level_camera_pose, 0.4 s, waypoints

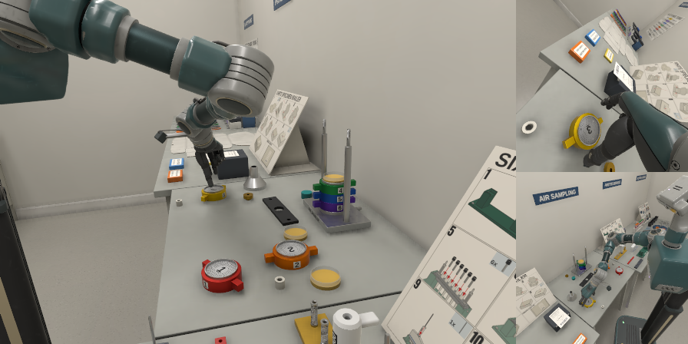R -159 324 970, 18 98 1, -7 0 100, 96, tips 15 -10 123, 24 103 125, 6 104 125, -10 40 66, -22 39 59. Base. Camera 388, -2 31 95, 100 5 0
R460581493518598501493500600096t500500500i500500500m500500500r500500500l500500500 B500500500

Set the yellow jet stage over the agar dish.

R460591492518598502491500600087t500505501i500497500m500495500r500500499l500500499
